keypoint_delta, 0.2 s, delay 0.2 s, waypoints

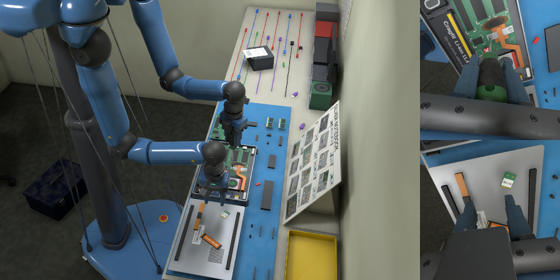R 4 1148 964, 0 100 0, 98 0 -20, 44. L 73 1087 1196, 0 100 0, 73 0 -68, 33. Base. Camera 1259, -1 67 74, 100 1 0

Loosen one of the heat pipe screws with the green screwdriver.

R499501500501499501501500501 L500504502483500498517500502 B500500500
